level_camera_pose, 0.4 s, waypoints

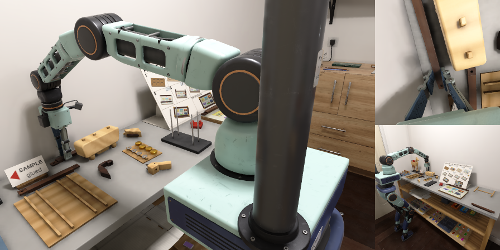R -485 448 805, -7 100 5, 80 9 -59, 21. Base. Camera 477, -3 41 91, 100 6 0
R379612451493600505580509441021 B500500500

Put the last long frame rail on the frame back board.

R383590452493600505580509441000
